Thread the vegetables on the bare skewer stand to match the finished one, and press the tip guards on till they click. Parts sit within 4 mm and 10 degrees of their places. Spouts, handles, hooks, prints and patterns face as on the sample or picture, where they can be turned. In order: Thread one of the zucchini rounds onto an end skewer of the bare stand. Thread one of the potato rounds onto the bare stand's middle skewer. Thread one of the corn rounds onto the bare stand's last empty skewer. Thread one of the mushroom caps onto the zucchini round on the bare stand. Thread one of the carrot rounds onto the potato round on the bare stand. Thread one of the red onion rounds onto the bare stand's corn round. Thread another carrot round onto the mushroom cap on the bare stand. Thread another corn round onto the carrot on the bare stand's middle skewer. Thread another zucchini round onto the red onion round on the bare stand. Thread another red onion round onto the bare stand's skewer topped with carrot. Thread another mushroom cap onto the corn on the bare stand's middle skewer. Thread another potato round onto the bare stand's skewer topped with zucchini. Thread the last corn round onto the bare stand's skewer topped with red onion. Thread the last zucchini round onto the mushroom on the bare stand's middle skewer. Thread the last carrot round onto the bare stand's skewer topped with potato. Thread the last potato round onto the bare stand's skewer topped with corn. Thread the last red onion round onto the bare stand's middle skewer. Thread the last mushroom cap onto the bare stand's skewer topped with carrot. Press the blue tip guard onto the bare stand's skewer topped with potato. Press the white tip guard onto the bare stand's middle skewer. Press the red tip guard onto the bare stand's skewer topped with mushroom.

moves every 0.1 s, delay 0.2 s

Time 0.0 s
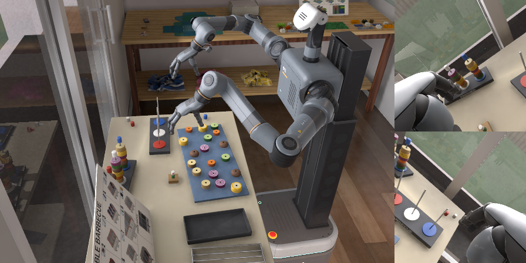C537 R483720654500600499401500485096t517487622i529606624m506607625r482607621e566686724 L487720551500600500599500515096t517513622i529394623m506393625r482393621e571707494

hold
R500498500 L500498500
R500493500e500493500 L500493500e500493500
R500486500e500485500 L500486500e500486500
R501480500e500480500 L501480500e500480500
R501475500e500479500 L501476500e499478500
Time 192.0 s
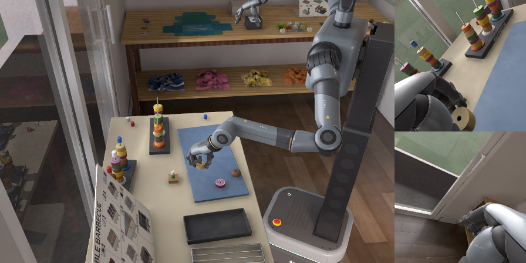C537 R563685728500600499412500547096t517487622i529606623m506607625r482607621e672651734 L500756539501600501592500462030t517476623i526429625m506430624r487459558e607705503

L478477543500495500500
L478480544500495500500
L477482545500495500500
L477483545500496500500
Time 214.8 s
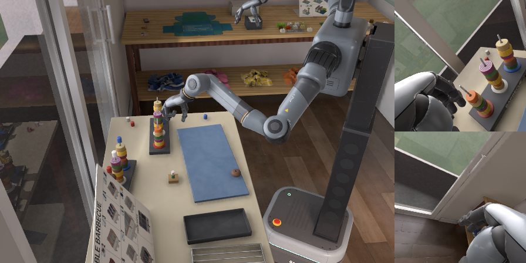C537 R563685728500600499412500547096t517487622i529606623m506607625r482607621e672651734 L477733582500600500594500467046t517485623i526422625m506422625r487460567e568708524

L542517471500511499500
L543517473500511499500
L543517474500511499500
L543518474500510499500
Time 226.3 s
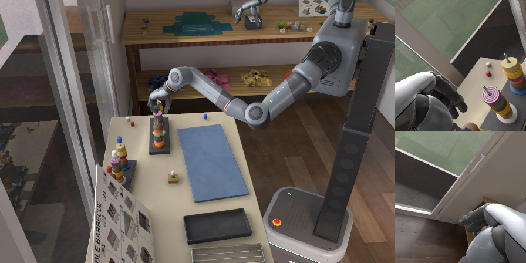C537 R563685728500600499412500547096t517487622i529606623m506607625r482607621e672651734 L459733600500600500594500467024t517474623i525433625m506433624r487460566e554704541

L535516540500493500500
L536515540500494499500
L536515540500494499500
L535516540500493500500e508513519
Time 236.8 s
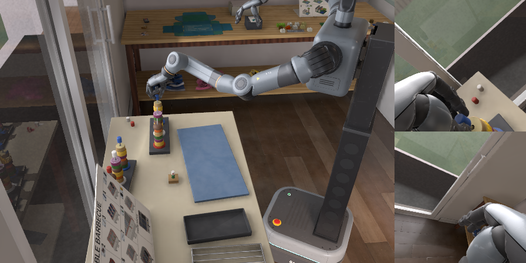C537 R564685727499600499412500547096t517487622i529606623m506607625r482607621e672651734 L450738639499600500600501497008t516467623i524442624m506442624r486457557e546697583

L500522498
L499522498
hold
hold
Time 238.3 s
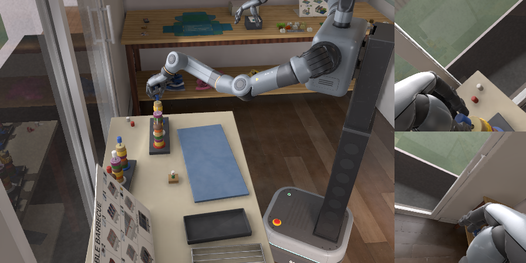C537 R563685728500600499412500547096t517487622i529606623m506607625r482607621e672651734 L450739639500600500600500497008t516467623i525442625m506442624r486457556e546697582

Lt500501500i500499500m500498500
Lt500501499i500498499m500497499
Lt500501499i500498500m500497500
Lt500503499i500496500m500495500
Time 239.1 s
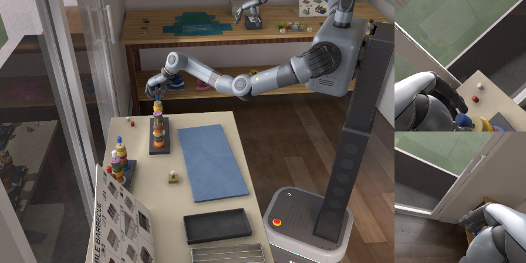C537 R563685727500600499412500547096t517487622i529606623m506607625r482607621e672651734 L450738639500600500600500497022t517473623i525434625m506436624r486457557e546697582

L500459500t500509500m500490500r500501505
L500460500r500501505
L500467500r500501504
L500477500
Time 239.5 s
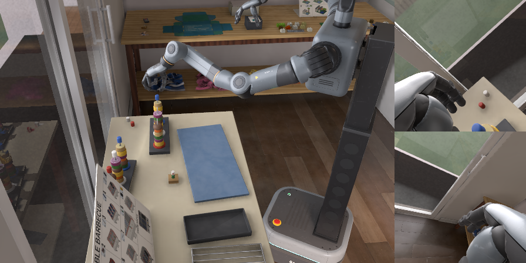C537 R563685728500600499412500547096t517487622i529606623m506607625r482607621e672651734 L450724639500600500600500497048t517485623i527421625m506421624r487459564e544694582

L500486500
L500493500
hold
hold
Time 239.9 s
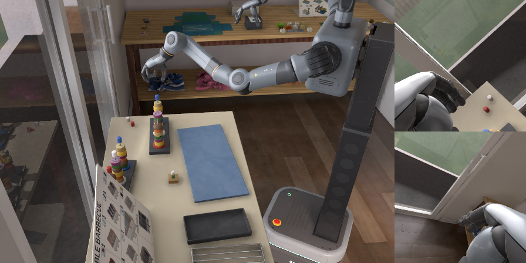C537 R563685728500600499412500547096t517487622i529606623m506607625r482607621e672651734 L450715639500600500600500497050t516487623i527420625m506420624r487460566e542690582

hold
B501500497
B505500487
B512500471
R500501502 L499501503 B518499455
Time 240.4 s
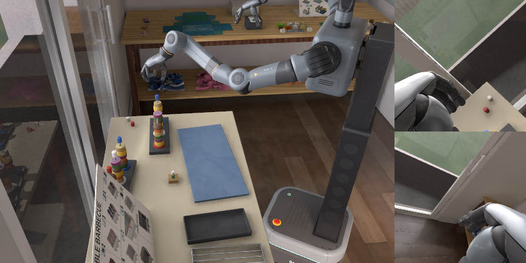C537 R563685728500600499412500547096t517487622i529606623m506607625r482607621e672651734 L450714640500600500600500497050t516487623i527420625m506420624r487460566e542690583

L499502505 B522499443
R501502505 L500501505 B525498435
L501499502 B528498430
B529498427
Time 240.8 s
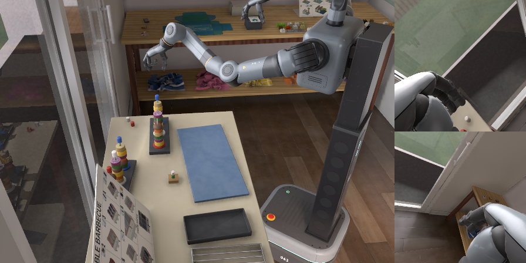C537 R574685743500600499419500559096t517487622i529606623m506607625r482607621e681651735 L449715672500600500599500483050t516487623i527420625m506420624r487460566e534690600

B529498428
L500500500 B528498431
B526498437
B522499447
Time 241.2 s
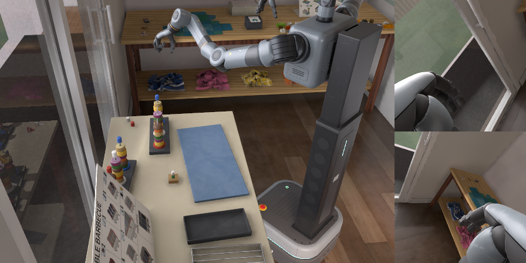C537 R596685764499600500434500575096t517487622i529606623m506607625r482607621e698650732 L459715722500600500592500462050t516487623i527420625m506420624r487460566e526690632

R500499498 L500499498 B517499459
B511499473
L499499495 B505499487
R498498497 L498499495
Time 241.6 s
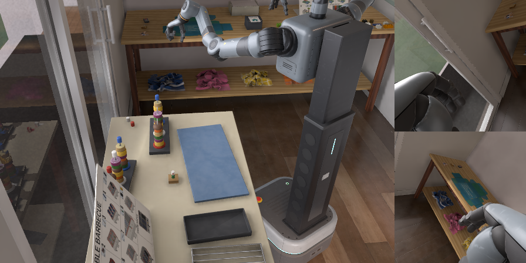C537 R614685776499600499446500584096t517487622i529606623m506607625r482607621e711651728 L471715755500600499586500448050t517487623i527420625m506420624r487460566e524690658

hold
hold
hold
hold
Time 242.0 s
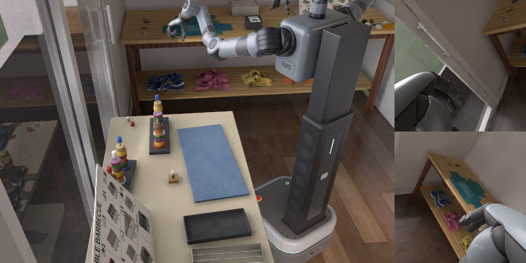C537 R614685776499600500447500585096t517487622i529606623m506607625r482607621e712651727 L472715756500600500585500448050t517487623i527420625m506420624r487460566e524690661

hold
hold
hold
L499500499 B500500500
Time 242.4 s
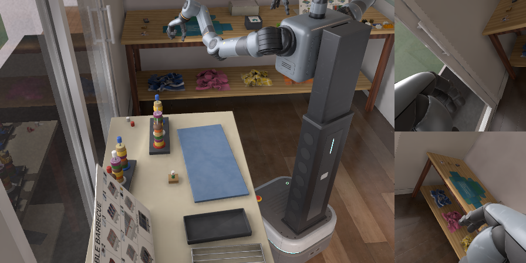C537 R615685776499600500447500585096t517487622i529606623m506607625r482607621e712651727 L472715756500600500585500448050t517487623i527420625m506420624r487460566e524690661

L493505494501499498500
L479514482503498494500
L461523465505496489500e484507475
L444528447509494486500e477508463
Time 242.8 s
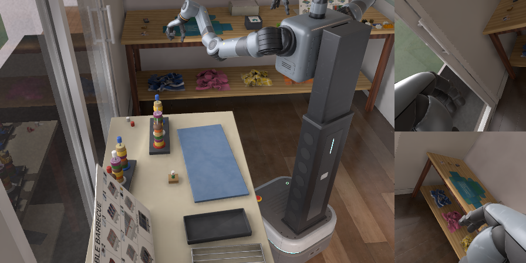C537 R615685776499600500447500585096t517487622i529606623m506607625r482607621e712651727 L470716755502600501586499448050t517487623i527420625m506420624r487460566e523690660

L432527430514492485500e475510451
L425519415518490487500e475509441
L425507401516490493500e478504435
L434498386504494503500e483501432
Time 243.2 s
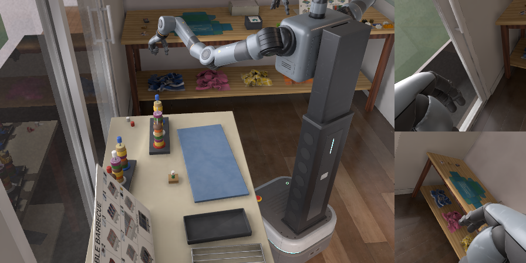C537 R614685776499600499447500585096t517487622i529606623m506607625r482607621e712651727 L445728731522596518589488456050t517487623i527420625m506420624r487460566e514694645

L448491381492499511500
L461484388486503513500
L472477403485504512500
L481475423486504510500
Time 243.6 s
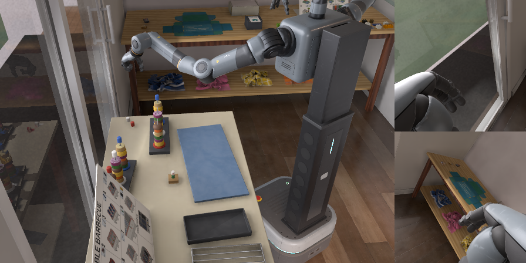C537 R614685776499600500447500585096t517487622i529606623m506607625r482607621e712651727 L417727682515597521592494461050t517487623i527420625m506420624r487460566e507695616

L488477445488504508500
L494484466492503505500
L497492485496501502500
L499498496
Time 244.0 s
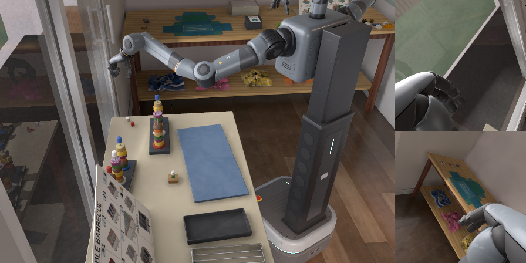C537 R614685776499600500447500585096t517487622i529606623m506607625r482607621e712651727 L408717651501600502590500456050t517487623i527420625m506420624r487460566e506689597

L500500500499500500500
hold
hold
L500510500t500494500i499506500m500505500
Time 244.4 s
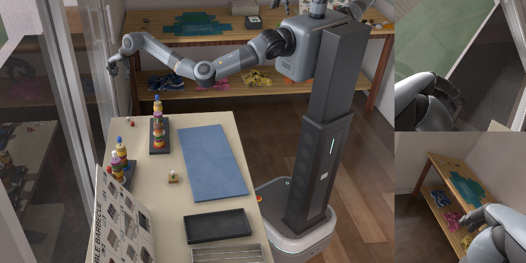C537 R614685776499600500447500585096t517487622i529606623m506607625r482607621e712651727 L408716648500600500589500455050t517487623i527420625m506420624r487460566e506688595

L501521501t500488500i499511500m500511500
L501537502t500488500i499512500m500512500
L501549501t500497500i500501500m500501500
L501555501i500501500m500501500
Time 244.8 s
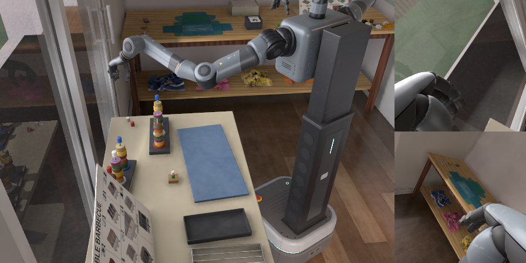C537 R615685776499600500447500585096t517487622i529606623m506607625r482607621e712651727 L408722649500600500589500455036t516480623i526427625m506427624r487460566e507690595

L501555502t500498500i500502500m500502500
L501555502500501500500t501497500
L501553501t500499500i500502500m500501500
L501548501t500499500i500501500m500501500
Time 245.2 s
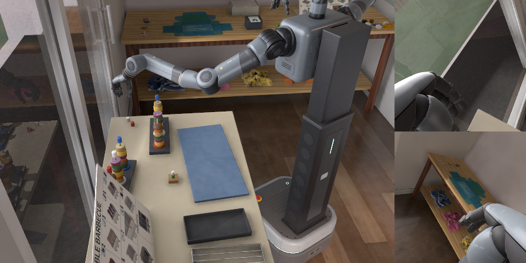C537 R614685776499600500447500585096t517487622i529606623m506607625r482607621e712651727 L409746649500600500589500455029t517477623i526431625m506431624r487460566e510698598

L501541500t500495499i500503499m500502499r500500499
L501528500t500499500i500501500m500501500r500500501
L501517500t500496500i500502500m500502500r500500499
L500507500t500501501i500499501m500500501r500500501
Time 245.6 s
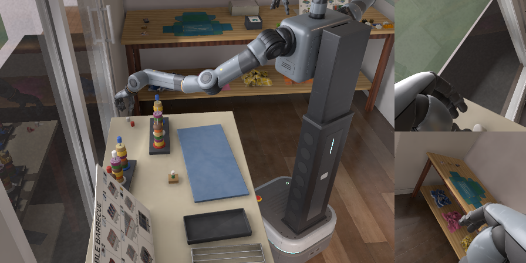C537 R614685776499600500447500585096t517487622i529606623m506607625r482607621e712651727 L409766650501600500589499454024t517474623i525434624m506433624r487460566e512703604

Li500499500
Lm500499500
hold
L500501500
L500507500
L501514500
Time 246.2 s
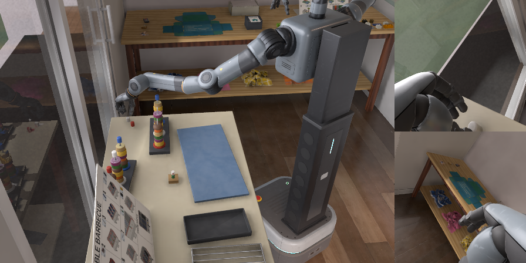C537 R614685776499600500447500585096t517487622i529606623m506607625r482607621e712651727 L409768650500600500589500454025t517474624i525433625m506433625r487460567e512703607

L501518500
L500517500t500496500i500502500m500503500
L499514500t500494500i500505500m500505500
L500509500t500494500
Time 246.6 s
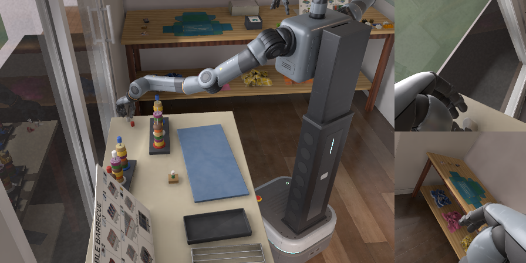C537 R614685776499600500447500585096t517487622i529606623m506607625r482607621e712651727 L409774650501600500589500454025t517474624i525433625m506432624r487460567e512704610

L500504500t500494500i500505500m500505500
Lt500495500i500505500m500505500
Lt500500499i500500499m500505500
L500501499t501496498i500501499m500501499
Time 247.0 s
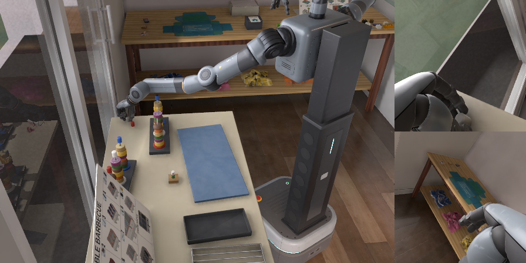C537 R614685776499600500447500585096t517487622i529606623m506607625r482607621e712651727 L409778650500600500589500454014t517468624i525437625m506438625r487460567e511703614

Lt501491497i500503499m500502498r500500498
Lt501488497i500505499m500502498r500500497
L500499500m500503499
L500492500m500504499r500500497
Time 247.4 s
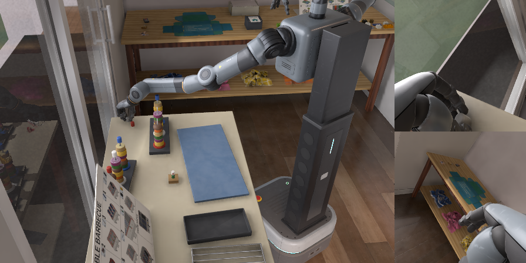C537 R614685776499600500447500585096t517487622i529606623m506607625r482607621e712651727 L409778650500600500589500454012t517467623i525438624m506439624r487460567e511703614

L500483499i500506499r500500497
L504470496m500505498r500500497
L509460493r500500497e505500459
L517457487t501490497r500500497
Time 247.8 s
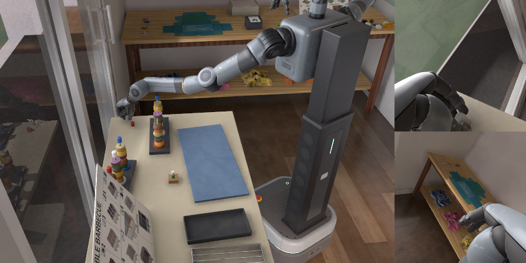C537 R614685776499600500447500585096t517487622i529606623m506607625r482607621e712651727 L409775650500600500589500454011t517466623i525438625m506439625r487460563e512704611

L524461482501500499500
L528465478r500499497
L530467477
L532469476
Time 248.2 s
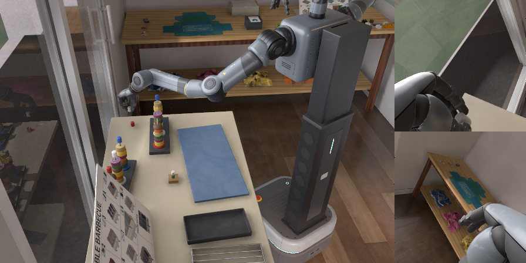C537 R614685776499600500447500585096t517487622i529606623m506607625r482607621e712651727 L416758644500600500589500455011t517466623i525438625m506439624r487460559e516704590

L533471475i500506498r500499499
L534473474
L534475473500499499500
L534477472
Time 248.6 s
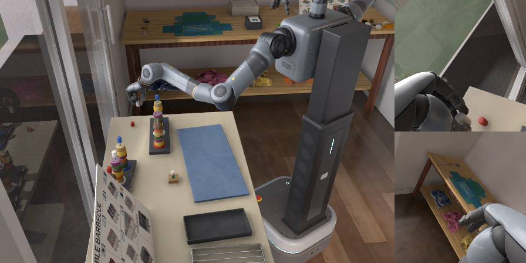C537 R614685776499600499447500585096t517487622i529606623m506607625r482607621e712651727 L429744634500600500589500455011t517466623i525438625m506439624r487459557e525702572

L534480473
L531486476
L526492480
L516500487
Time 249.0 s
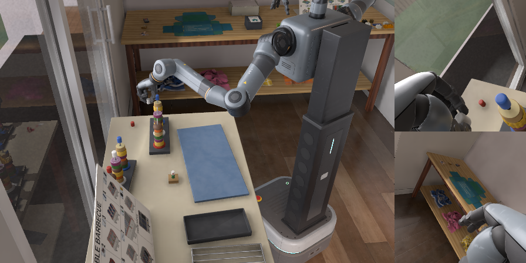C537 R614685776499600500447500585096t517487622i529606623m506607625r482607621e712651727 L444734622500600501590500456011t517466623i525438625m506439624r487458557e538700558

L506506494
L501506498
hold
L500501500
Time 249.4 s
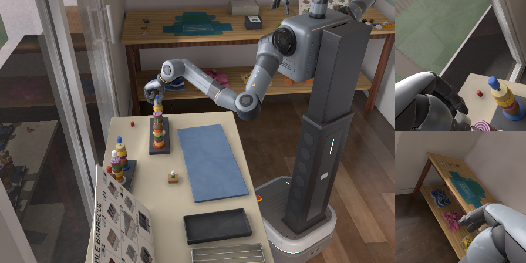C537 R615685776499600500447500585096t517487622i529606623m506607625r482607621e712651727 L452732616500600501590500456011t517466623i525438625m506439624r487458557e545701554

hold
L501500500t501488497i499507498m500506498r500499500
L502502500t502483495i499509497m500508497
L503504501t502482494i499510496m500508496
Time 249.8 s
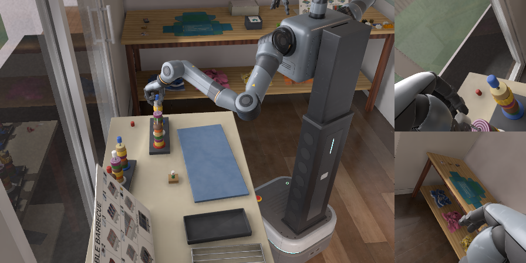C537 R615685776499600500447500585096t517487622i529606623m506607625r482607621e712651727 L452733616501600501590500456011t517466623i525438625m506439624r487458557e545701554

L502504501m500509496
L501504500
L500505499
L500505500
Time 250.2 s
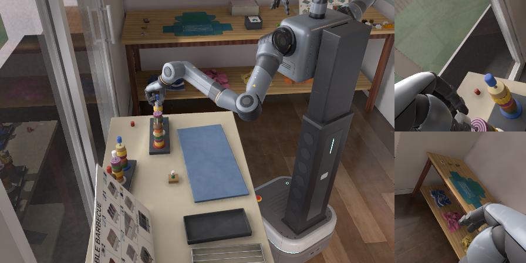C537 R614685776499600500447500585096t517487622i529606623m506607625r482607621e712651727 L452735616501600501590499456010t516466624i525439624m506440624r486457557e546701554

L500505500
L500506500
L500506500
L500505500
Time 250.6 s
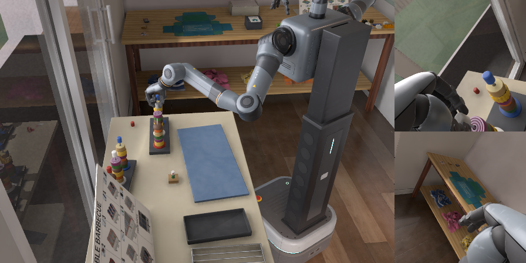C537 R614685776499600500447500585096t517487622i529606623m506607625r482607621e712651727 L452737616501600501590499456010t516466624i525439624m506440624r486457557e547702554

L500505500
L500506500
L500507500
L500500500
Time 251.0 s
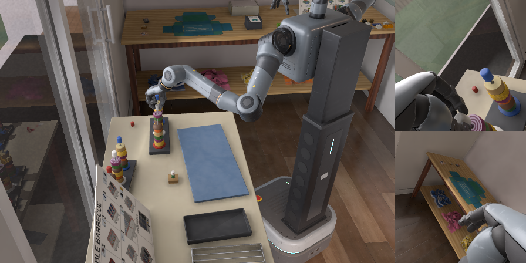C537 R615685776499600500447500585096t517487622i529606623m506607625r482607621e712651727 L452739616501600501590500456009t516466624i525439624m506440624r486457557e547703554

hold
hold
hold
hold
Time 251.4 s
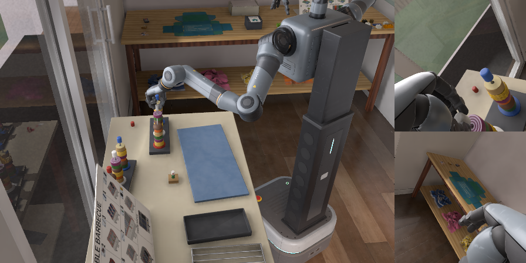C537 R615685776499600500447500585096t517487622i529606623m506607625r482607621e712651727 L452739616501600501590500456009t516465623i525439624m506440624r486457557e547703554

hold
L500502500
L500504500t505473488i499514495m500512494
L501507500t506465483i498518493m500516492
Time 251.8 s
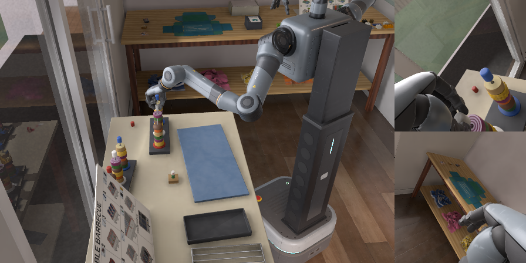C537 R615685776499600500447500585096t517487622i529606623m506607625r482607621e712651727 L452739616501600501590500456009t516465623i525439624m506440624r486457557e547703554

L501511500t506464482i498519493
L500515500m500517492
L500519500
L500521500t506464482i499518493m500516492
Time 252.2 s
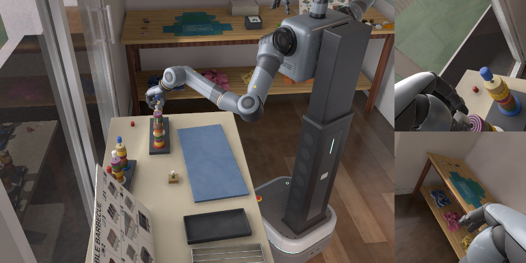C537 R615685776499600500447500585096t517487622i529606623m506607625r482607621e712651727 L452740616499600501590501456007t516464623i525440624m506441623r486457557e548703554

L500522500
hold
L500522499
hold
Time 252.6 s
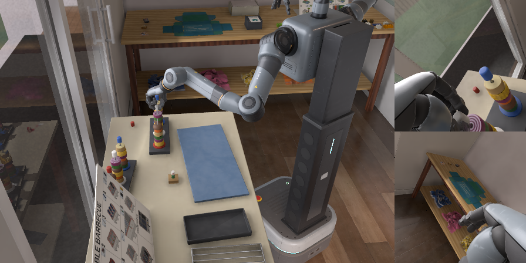C537 R616685776499600500447500585096t517487622i529606623m506607625r482607621e712651727 L452740616498600501590502456007t516464623i525440624m506440623r486457557e548704555

hold
L500513499
L500504500
L499500500
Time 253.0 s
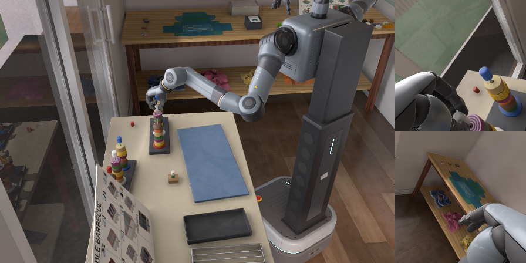C537 R616685776499600500447500585096t517487622i529606623m506607625r482607621e712651727 L452740616498600501590502456007t515464623i525440624m506440623r486457557e548704555

L500497500
L500496500
hold
hold
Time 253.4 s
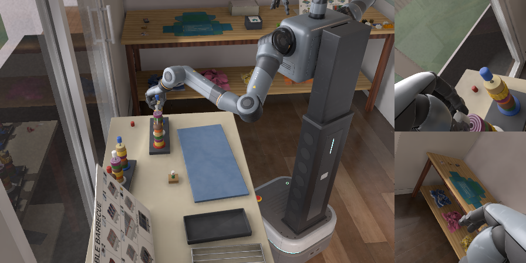C537 R614685776499600500447500585096t517487622i529606623m506607625r482607621e712651727 L452740616501600501590499456008t515464623i525440624m506440624r486457557e548703554

L500499501t503481493i499509497m500509496
L500501501t500499500i500501500m500501500
Lt500501500i500499500m500499500
Lt500501500i500498500m500498500
Lt500501499i500498500m500498500
Lt500501499i500497500m500497500
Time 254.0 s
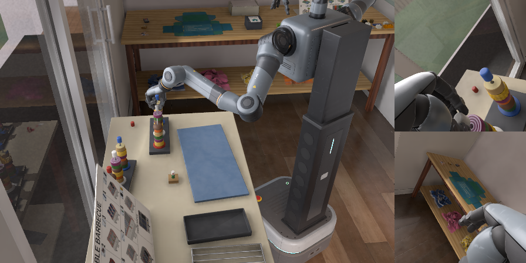C537 R615685776499600500447500585096t517487622i529606623m506607625r482607621e712651727 L452740616501600501590500456012t515467624i525438624m506439624r486457557e547703554

Lt500502499i500496500m500496500
Lm500496500
Lt501502500i500499500r500500501
L500499500t501505500i500498500m500497500r500501505
L500489499t502505501m500499501
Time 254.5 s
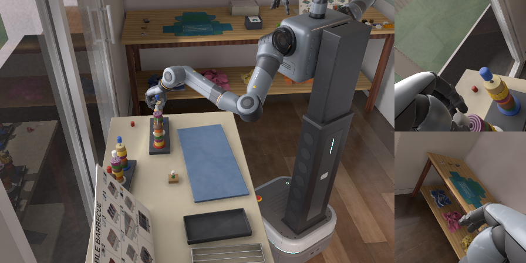C537 R615685776499600500447500585096t517487622i529606623m506607625r482607621e712651727 L452740616501600501590500456018t515469623i525435624m506435624r486457557e547703554

L499478500r500501505
L496476502500502500500r500501505
L492481506500505500500
L482499512500507500500r500501503
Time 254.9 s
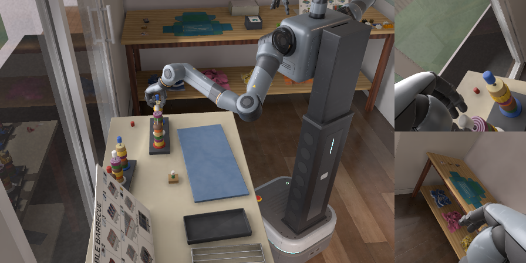C537 R614685776499600500447500585096t517487622i529606623m506607625r482607621e712651727 L452735616501600501590500456024t516474623i525433624m506433625r487458562e546702554

L473518517500510500500r500501502
L467530520500512500500
L464534522500513500500
L463535523500514500500
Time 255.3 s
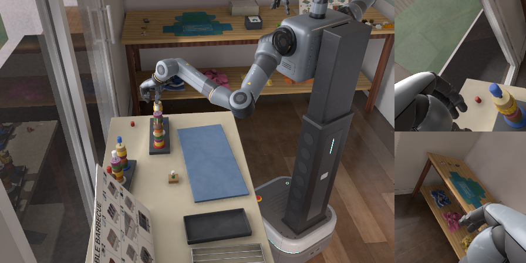C537 R615685776499600500447500585096t517487622i529606623m506607625r482607621e712651727 L445734620501600500584499446025t517474624i525433624m506433625r487460566e538700558

L464535523500514501500
L464536523500514501500
L465536523500514501500
L470534519500512501500
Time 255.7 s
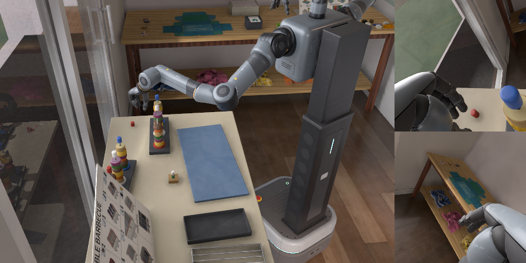C537 R614685776499600500447500585096t517487622i529606623m506607625r482607621e712651727 L430749631502600500571498430025t517474624i525433624m506433625r487460567e524700571

L479532514500510501500
L490525508500506501500
L498516503
L501508500500501501500
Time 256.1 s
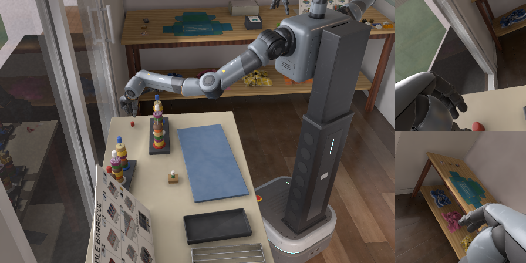C537 R614685776499600500447500585096t517487622i529606623m506607625r482607621e712651727 L417764639502600500557499418025t517474624i525433624m506433625r487460567e512699594

hold
hold
hold
L499507500500499500500
